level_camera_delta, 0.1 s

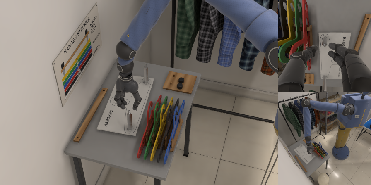R -104 1526 1449, 0 100 0, -95 0 31, 34, tips 0 -34 185, 15 22 181, -15 24 183. Base. Camera 2504, -2 71 71, 100 3 0

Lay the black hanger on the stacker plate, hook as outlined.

R500499501501501502481t500513495i500492496m500492496 B500500500
